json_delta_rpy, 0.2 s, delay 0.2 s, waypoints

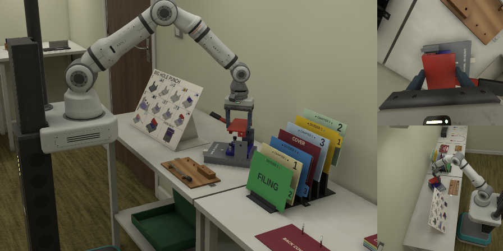R 622 -247 154, 1 0 -100, -72 69 -1, 75. Base. Camera -389 -1879 850, 41 85 -34, 90 -43 0

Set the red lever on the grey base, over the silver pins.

{"arm": {"position": {"x": -0.5, "y": -0.9, "z": -4.9}, "rotation": {"roll": 0.2, "pitch": 0.1, "yaw": 0.7}, "grip": 0.58}, "base": {"forward": 0.1, "left": 0.0, "turn_left": 0.0}}
